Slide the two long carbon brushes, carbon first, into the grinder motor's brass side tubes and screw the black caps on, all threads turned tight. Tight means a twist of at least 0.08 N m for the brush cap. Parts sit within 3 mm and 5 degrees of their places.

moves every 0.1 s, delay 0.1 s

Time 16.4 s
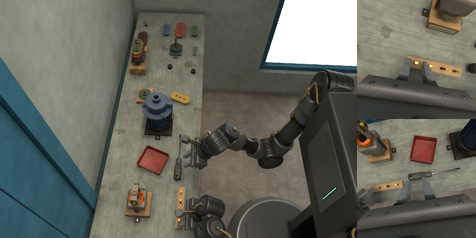C557 R503786383449586507504494600028e588783391 L497808331450587503506500600027e566776274

hold
hold
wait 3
L500494501
L499488501501500500500
R501500501 L496483505503499501500
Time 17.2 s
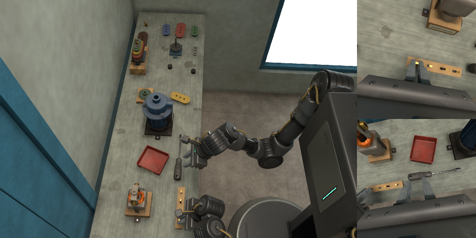C557 R503786383449586507504494600028e588783391 L497808331450587503506500600008e566776275

R501500502500501501500 L492483509506498502500
R502501503 L484482516511496504500
R502502503500502500500 L479484521516494506500
R502504501 L476487523522494507500
R501504497 L476490521526496506500
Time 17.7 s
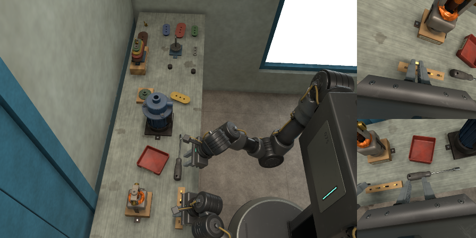C557 R504786384449585508506495600028e589783392 L492799337445583512501486599008e562774275

R500505491500501500500 L479491516529499505500
R498506485 L483490511530502505500e505498464
R497507481499501500500 L486487504531504504500
R496507478 L488485499531505504500
R496507475498500499500 L488482494531506502500
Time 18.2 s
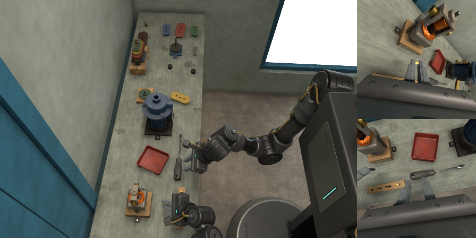C557 R503789379449586508508495600028e588783395 L482794344439564547503443582008e558769257

R495507472498499499500 L488481491531507501500
R495508470 L485479487530508499500
R495508469498499500500 L482479484529508497500
R495508470 L478482482528508496500
R495507471498500500500 L476487481526507495500
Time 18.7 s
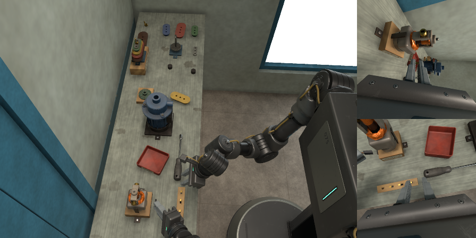C557 R501793365450586506507497600028e582781396 L475785339446530579510410542008e562769247

R496506473 L475493481522505494500
R497506476498499499500 L476498483519503493500
R498505481 L480501486515502494500
R498503486 L485502490511502495500
L492501495506501498500
